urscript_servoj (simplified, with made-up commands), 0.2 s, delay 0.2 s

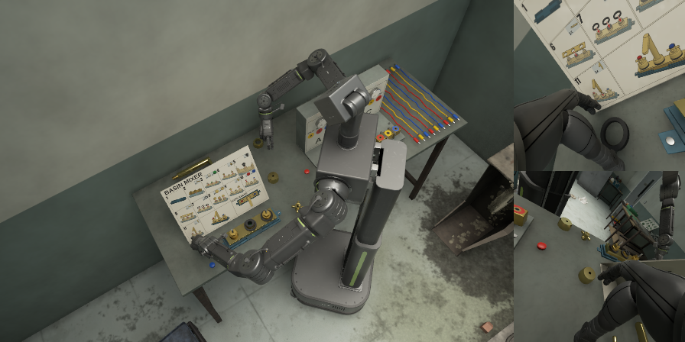R joints 68 65 -101 93 121 -56 -97, 405 -275 140, 0 0 -100, -27 96 0, 81, tips 12 -7 104, 20 86 105, 5 86 105, -9 34 55, -18 33 50. L joints 56 46 -93 69 70 -19 8, 569 273 49, -1 0 -100, -91 41 0, 78, tips 13 6 105, 20 -85 105, 5 -85 105, -9 -34 56, -18 -33 50. Torso joints 921. Base. Camera 57 791 1692, 20 -49 -85, -96 -26 -8
right: servoj([1.1924, 1.1303, -1.7633, 1.6260, 2.1171, -0.9848, -1.6869])
right: rq_move(0)
right: set_thumb([0.012, -0.007, 0.104])
right: set_index([0.020, 0.086, 0.105])
right: set_middle([0.005, 0.086, 0.105])
right: set_ring([-0.009, 0.034, 0.055])
right: set_little([-0.018, 0.033, 0.050])
left: servoj([0.9699, 0.8035, -1.6298, 1.1993, 1.2259, -0.3251, 0.1446])
left: rq_move(7)
left: set_thumb([0.013, 0.006, 0.105])
left: set_index([0.020, -0.085, 0.105])
left: set_middle([0.005, -0.085, 0.105])
left: set_ring([-0.009, -0.034, 0.056])
left: set_little([-0.018, -0.033, 0.050])
set_torso([0.921])
set_base([0.000, 0.000, 0.0000])

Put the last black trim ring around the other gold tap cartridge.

right: rq_move(1)
right: set_thumb([0.012, -0.007, 0.105])
right: set_index([0.020, 0.085, 0.105])
right: set_little([-0.018, 0.033, 0.049])
left: servoj([0.9731, 0.7739, -1.6632, 1.1409, 1.2527, -0.2880, 0.1362])
left: rq_move(6)
left: set_little([-0.017, -0.033, 0.050])
set_base([0.000, 0.000, 0.0001])
